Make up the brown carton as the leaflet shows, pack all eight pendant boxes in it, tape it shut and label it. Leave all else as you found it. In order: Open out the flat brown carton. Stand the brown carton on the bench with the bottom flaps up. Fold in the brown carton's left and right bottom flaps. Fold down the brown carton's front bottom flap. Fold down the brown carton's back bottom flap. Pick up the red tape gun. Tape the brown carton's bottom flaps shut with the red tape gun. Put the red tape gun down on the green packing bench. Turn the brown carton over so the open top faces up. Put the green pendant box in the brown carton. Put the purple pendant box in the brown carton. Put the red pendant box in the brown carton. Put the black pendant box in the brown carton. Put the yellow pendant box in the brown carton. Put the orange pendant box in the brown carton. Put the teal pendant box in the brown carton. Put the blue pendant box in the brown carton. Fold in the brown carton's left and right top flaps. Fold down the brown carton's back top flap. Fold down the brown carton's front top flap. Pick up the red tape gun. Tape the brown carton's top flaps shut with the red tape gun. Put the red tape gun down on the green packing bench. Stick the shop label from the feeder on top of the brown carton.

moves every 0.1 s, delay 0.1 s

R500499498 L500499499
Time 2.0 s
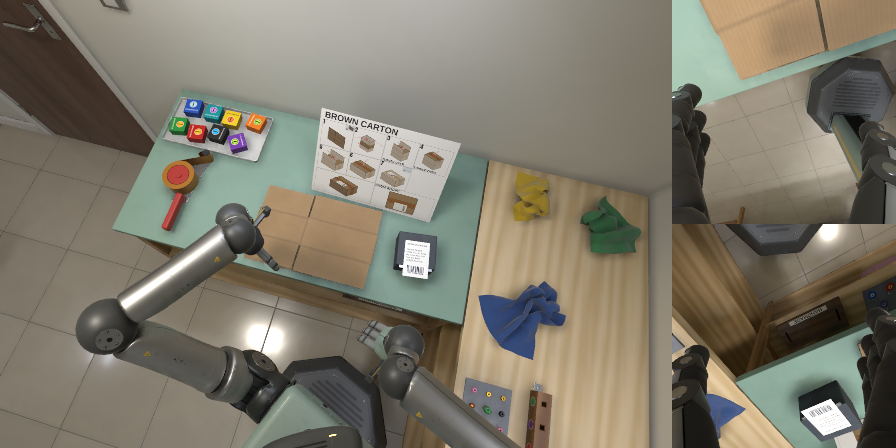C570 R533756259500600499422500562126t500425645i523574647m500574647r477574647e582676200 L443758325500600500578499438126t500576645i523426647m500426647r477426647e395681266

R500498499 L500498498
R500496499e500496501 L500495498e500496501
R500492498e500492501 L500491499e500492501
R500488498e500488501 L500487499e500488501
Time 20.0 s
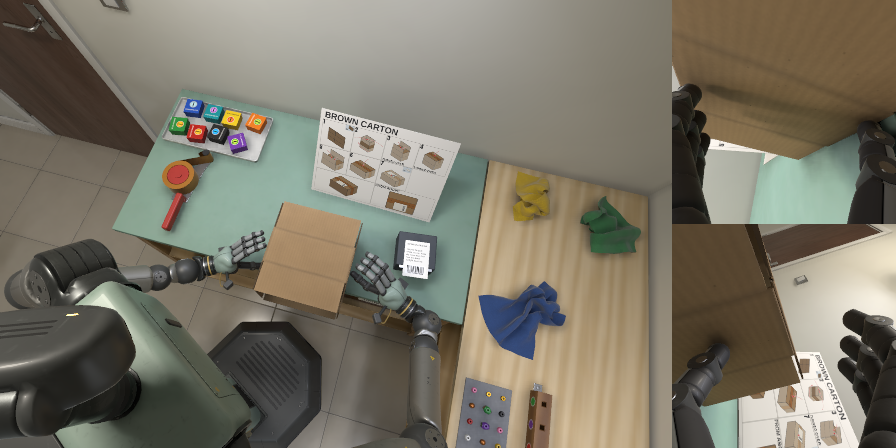C570 R516766313422488561522403509095t500443645i523556647m500556647r477556647e541714210 L443786330596509526499596472126t500574646i523426647m500426647r477426647e322724292

R491506502 L505499498
R492501501t500497499
Rt500495499 Lt500502499
Rt500494499
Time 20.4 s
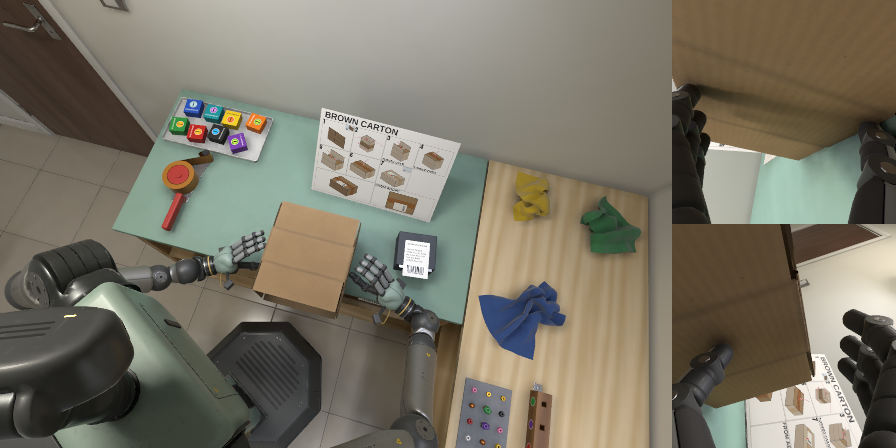C570 R515769314421488560522403509092t500446645i523556647m500556647r477556647e537718214 L444786330596509526499596472126t500575645i523425646m500426647r477426647e322724292

Rt500493499
R493496501t500492499 L504496498
R493488501500500502500t500491499 L504488498499500500500t500502499i500501501
R493481502499500502500 L504480499496501500500t500502499
R492480505497501503500t500495500 L503479500492502501500
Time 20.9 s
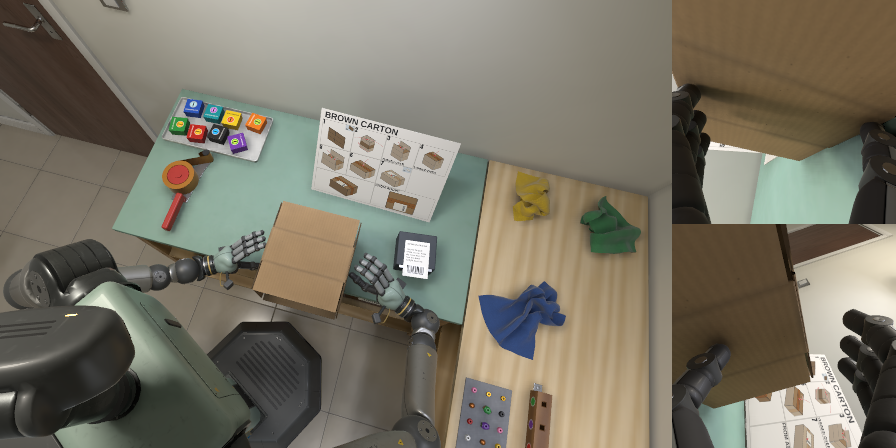C570 R515767314421488561522403510096t500442644i523556647m500556647r477556647e539717213 L444785330596510526498596471126t500577644i523426646m500426647r477426647e321723292

R490481509494503504500 L500480504487503502500t500499500i500501500
R488479514491504505500t500500501 L498477510483505502500t500498501e488478527
R486477518489505506500t500502501 L496474515479506503500t500497501
R483477521486506506500t500504502 L494473520475508504500t500496502
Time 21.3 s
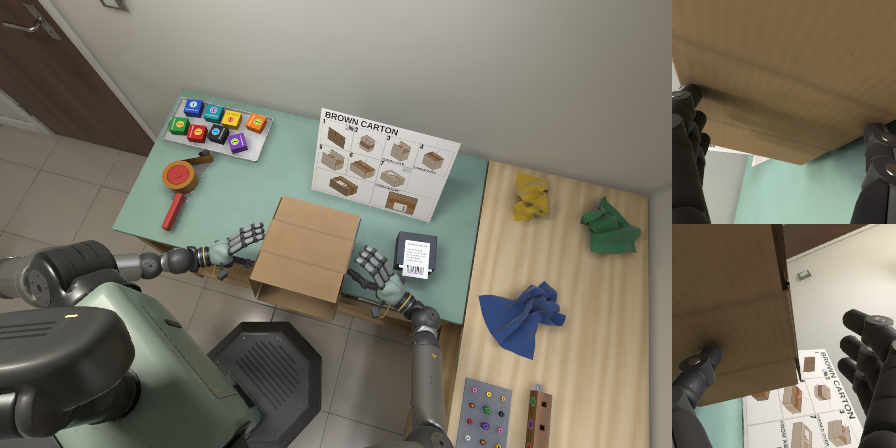C570 R514760317424493564525405519102t500436644i523556647m500556647r477556647e544710209 L442776333597517519493589455126t500579643i523426647m500426647r477426647e315715299

R481478523485506506500t500505502 L493474522472508504500
R481480526484507507500t500505502 L492475525470508505500t500496502
R479484527483508507500t500505501 L491479527469509505500t500496502
R478490527483508507500t500505501 L491486529469509505500t500495503
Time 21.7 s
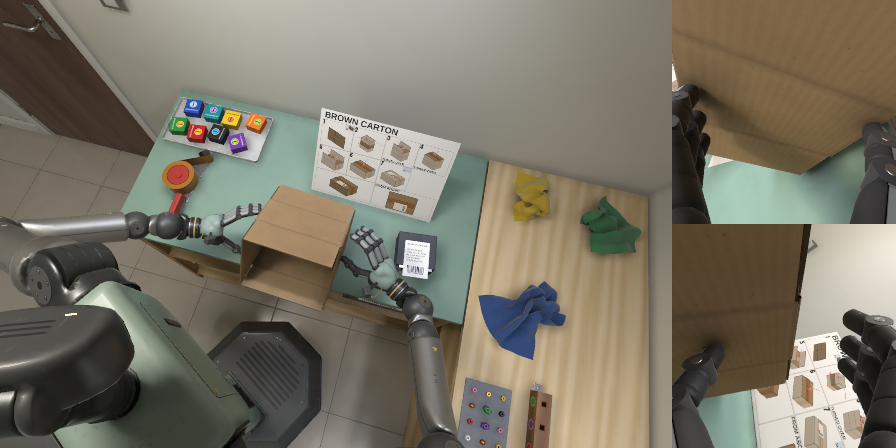C570 R510751327430504572534414538099t500439645i523556647m500556647r477556647e548702208 L438766343596529498480562424126t500578644i523425646m500426647r477426647e312699317

R478496528484508508500 L491490530469508506500
R478502527484508507500t500503501 L491495530469507506500
R478506525485508507500t500502500 L492500527471505505500i500503501
R480508521487507506500 L493502524476504505500t500495502
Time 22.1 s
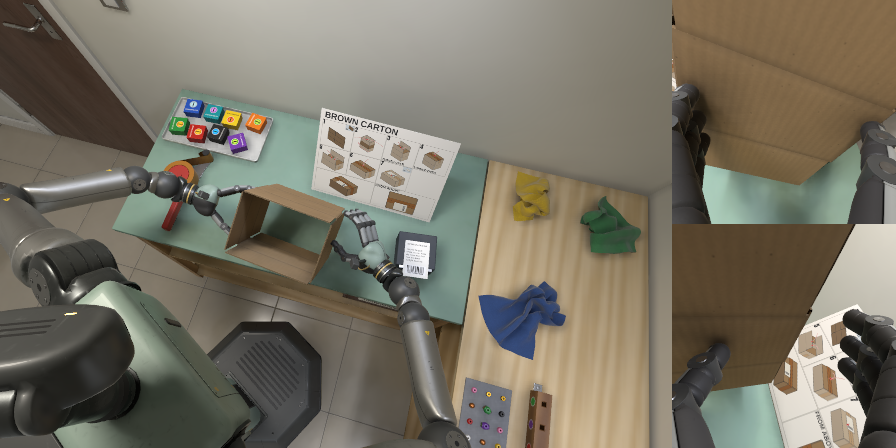C570 R505751338437517576544427553095t500444645i523556647m500556647r477556647e548701214 L432763354592530475467525409126t500577645i523425646m500426647r477426647e318693333

R481509518489506505500 L494504520480504505500i500504502
R483510516491506505500t500498500 L495506518482503505500
R484511514492505505500t500497500e493505518 L496507516484502504500
R486509511494504504500t500496500 L498506512488502503500t500496501i500505502
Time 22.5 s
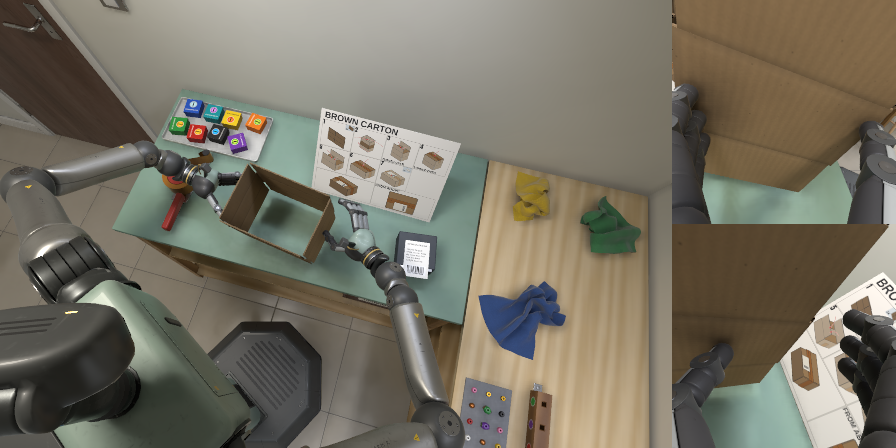C570 R499756348443530576554443563092t500446645i523556647m500556647r477556647e546702221 L427766366587524458460485409126t500576645i523424646m500426647r477426647e328696343

R488505508496503502500t500495500 L500504507492501502500i500506502
R491507503 L503506502
R492508500t500495500 L504509498
R493507499 L504508496i500506503
